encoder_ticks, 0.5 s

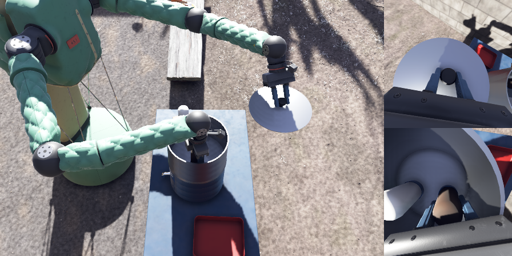R joints 88 47 -82 88 -92 95 -2, 877 -321 945, 0 1 -100, 68 -74 0, 50. L joints 83 9 -54 52 -110 74 -13, 1111 -48 1077, 41 -47 -78, -75 -66 0, 33. Torso joints 577. Base. Camera 1163 -1043 2144, -24 56 -80, 92 39 0
3044,2588,1111,3054,999,3129,2027,50,2993,2149,1432,2637,796,2887,1898,33,577,0,0,2048

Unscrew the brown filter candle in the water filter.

3042,2585,1116,3048,1000,3137,1296,39,2993,2148,1432,2635,796,2887,1898,21,576,0,0,2048
